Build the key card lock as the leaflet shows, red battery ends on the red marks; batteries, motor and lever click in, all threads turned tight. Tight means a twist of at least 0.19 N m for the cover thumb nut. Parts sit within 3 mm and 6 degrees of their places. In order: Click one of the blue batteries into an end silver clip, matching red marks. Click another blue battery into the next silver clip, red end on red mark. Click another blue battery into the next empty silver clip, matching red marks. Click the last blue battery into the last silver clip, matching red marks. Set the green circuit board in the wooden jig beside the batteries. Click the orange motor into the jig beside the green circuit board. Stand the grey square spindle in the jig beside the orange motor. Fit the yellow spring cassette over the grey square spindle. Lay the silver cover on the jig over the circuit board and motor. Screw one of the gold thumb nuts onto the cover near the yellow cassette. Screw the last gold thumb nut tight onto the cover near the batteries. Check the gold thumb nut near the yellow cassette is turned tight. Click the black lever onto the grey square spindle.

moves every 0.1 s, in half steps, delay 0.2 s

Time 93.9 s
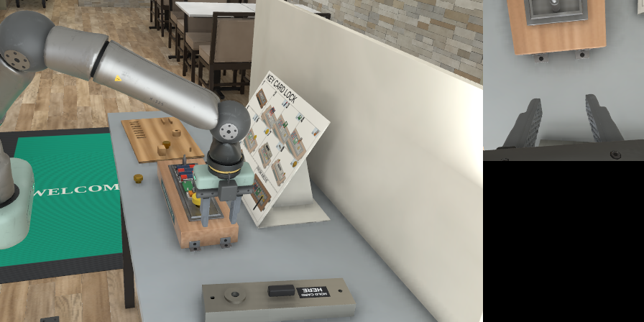C525 R498639466496599513596500529048e416550458

B500474500
B500486500
hold
hold
hold
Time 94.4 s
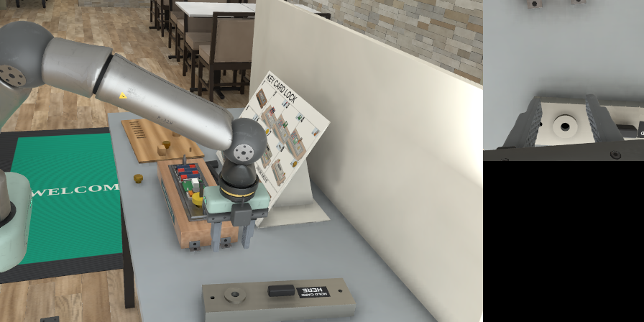C525 R504639448496599513596500529048e421550440

hold
hold
hold
R509502497498518501494
R520502491495540504500
R533504486492562507500
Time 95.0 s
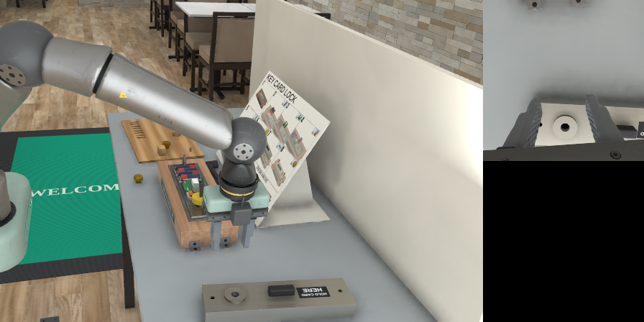C525 R504639449496599513596501527046e422550441

R542506480492582507500
R546506479491590505500
R547506477489594504500
R549506478489594504500
R547508478491594503500
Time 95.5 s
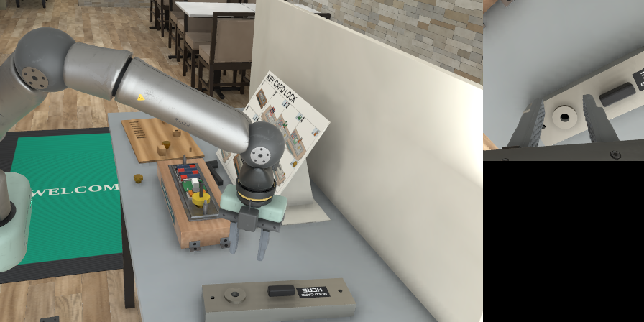C525 R515640444498600508590506458042e431555449

R546510479492592501500
R542510480493584498500
R533516486493562498500
R520520491496538499500
R507514495499518498500
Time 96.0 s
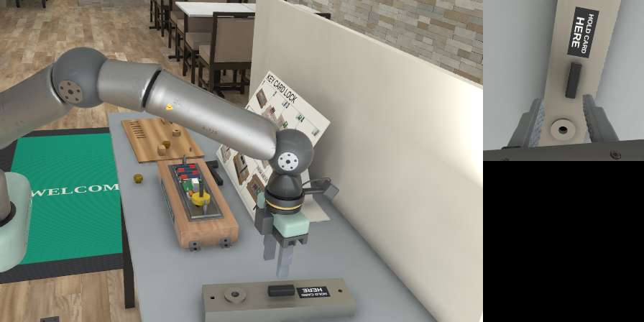C525 R527642438500600501528501404042e441565455

hold
R500498500500500500500
hold
hold
R499522498
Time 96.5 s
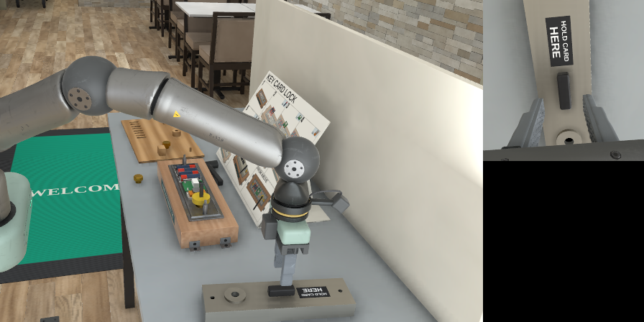C525 R529645437500600500516500401042e442566455

R501544497
R504548499
R502538499
R500522500
R500506500
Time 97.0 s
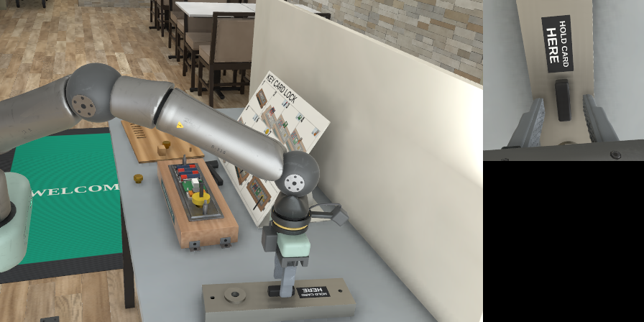C525 R529652437500600500516500401042e444569455

R500500500
R500500500500500500460
R500500500500500500460
R500500500500500500463
hold
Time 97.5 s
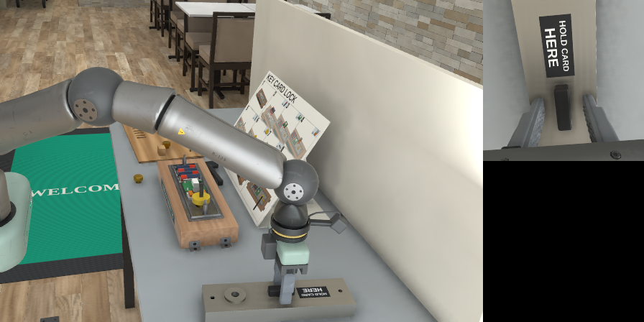C525 R529655437500600500516500401037e444570455

hold
hold
R500476500e494492496
R499446503500498500500e489480498
R492412514500492500500
R485394529500486500500
